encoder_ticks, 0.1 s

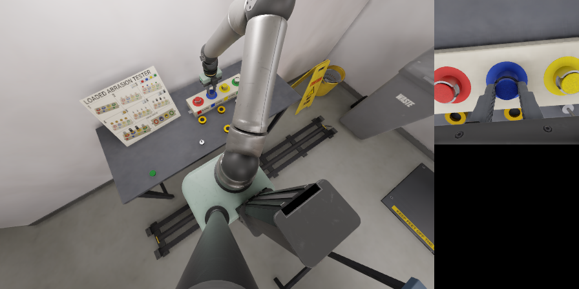R joints 45 43 32 108 -34 39 7, 506 -171 94, 0 0 -100, 1 -100 0, 31. Torso joints 534. Base. Camera -20 120 755, 31 -20 -93, -53 -85 0
2560,2534,2413,3276,1656,2495,2131,31,534,0,0,2048

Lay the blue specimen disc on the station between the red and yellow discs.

2556,2539,2408,3276,1653,2490,2134,28,534,0,0,2048
